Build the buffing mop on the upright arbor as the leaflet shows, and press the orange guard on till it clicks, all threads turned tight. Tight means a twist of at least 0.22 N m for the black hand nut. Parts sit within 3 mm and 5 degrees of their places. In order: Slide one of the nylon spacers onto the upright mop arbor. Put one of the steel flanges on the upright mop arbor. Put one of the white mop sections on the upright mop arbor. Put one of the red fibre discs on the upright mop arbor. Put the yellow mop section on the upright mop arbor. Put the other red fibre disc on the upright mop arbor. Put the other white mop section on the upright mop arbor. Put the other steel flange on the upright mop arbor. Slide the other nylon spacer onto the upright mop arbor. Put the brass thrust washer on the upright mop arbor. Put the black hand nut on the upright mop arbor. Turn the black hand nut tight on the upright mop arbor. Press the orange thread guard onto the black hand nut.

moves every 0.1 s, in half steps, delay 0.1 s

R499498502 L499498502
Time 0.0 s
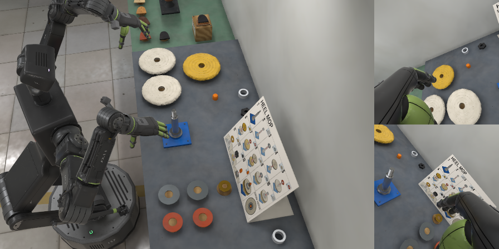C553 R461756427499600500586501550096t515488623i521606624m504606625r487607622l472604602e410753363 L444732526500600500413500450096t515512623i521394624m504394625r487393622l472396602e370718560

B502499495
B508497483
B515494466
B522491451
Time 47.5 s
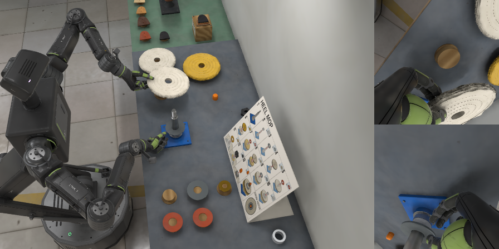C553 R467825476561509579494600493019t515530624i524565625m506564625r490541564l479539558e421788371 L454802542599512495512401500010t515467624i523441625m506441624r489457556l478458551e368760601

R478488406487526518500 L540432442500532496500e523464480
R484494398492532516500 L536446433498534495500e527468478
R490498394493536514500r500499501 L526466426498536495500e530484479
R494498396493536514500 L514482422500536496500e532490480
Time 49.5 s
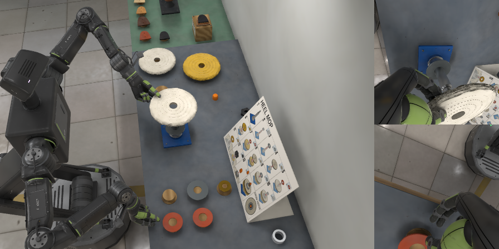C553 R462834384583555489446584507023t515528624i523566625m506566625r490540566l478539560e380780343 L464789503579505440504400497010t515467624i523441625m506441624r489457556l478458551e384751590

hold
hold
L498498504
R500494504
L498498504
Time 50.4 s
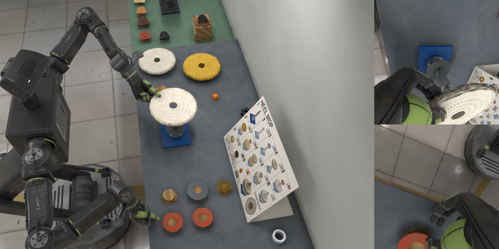C553 R462834384583555489446584507023t515528624i523566625m506566625r490540566l478539560e380780343 L464789503579505440504400497010t515467624i523441625m506441624r489457556l478458551e384751590

L499530502496500491500
L497546501495500493500
L497552501
L497546501t501477491i499510496m500507497
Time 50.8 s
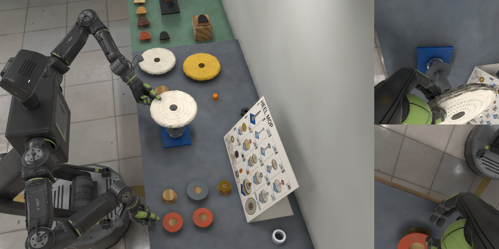C553 R462834384583555489446584507023t515528624i523566625m506566625r490540566l478539560e380780343 L464796503580501440500400499010t515467624i523441625m506441624r489457556l478458551e385756591

L498534504
L498518504
hold
Lt503476490m499509497
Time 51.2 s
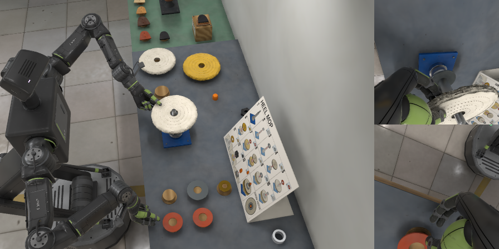C553 R462834384583555489446584507023t515528624i523566625m506566625r490540566l478539560e380780343 L464804503580500439500400499010t514467624i524442625m506441624r489457556l478458551e387761592

Li498510496
Lt503475490
L497498501497500501500
R501500503 L497500501495500502500
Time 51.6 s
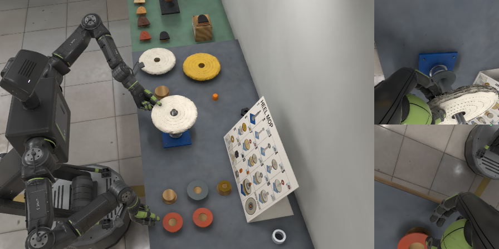C553 R462834384583555489446584507023t515528624i523566625m506566625r490540566l478539560e380780343 L464804503580500440500400499010t514466624i524442625m506440625r489457556l478458551e387761592

R508506506 L499500502495500502500
R520510510 L499500502495500502500
R530510508 L499500502495500502500
R534508504 L499502502495500502500t503476491
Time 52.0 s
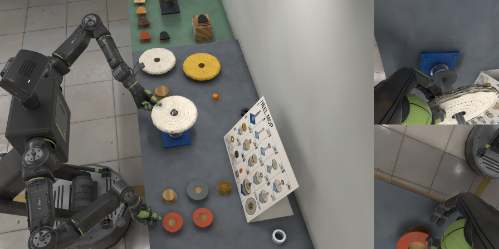C553 R464835385583555490446584507023t515528624i523566625m506566625r490540566l478539560e383780344 L464804503580500440502400503010t514467624i524442625m506441625r489457556l478458551e386762592

R533504501 L497506501
R525500499499500497500t500505500i500496500m500496500 L497512501497500501500
R512498499499500493500m500497501 L497518501
R500496500497500487500i500496500m500497501 L497522501498500499500t504477491i498510497m500508497
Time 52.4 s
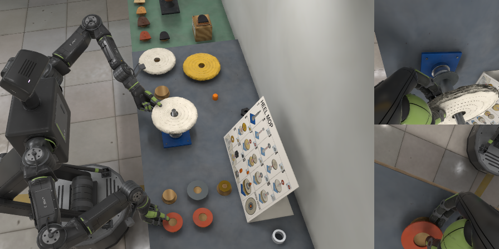C553 R471837385583554489446584507021t515529624i523565625m506564624r490540566l478539560e388781346 L464806503580500440503400505010t514467624i524442624m506441625r489457556l478458551e386763592

R493496501496500480500t500504500i500496500 L497532501
R490496502496500476500t500504500i500496500m500501500 L497542501t504478491i498509497
R490494502497500474500t500504500i500495500 L497554501
R492496503497500474500t500504500i500495500m500501500 L497558501t503479492m500507498
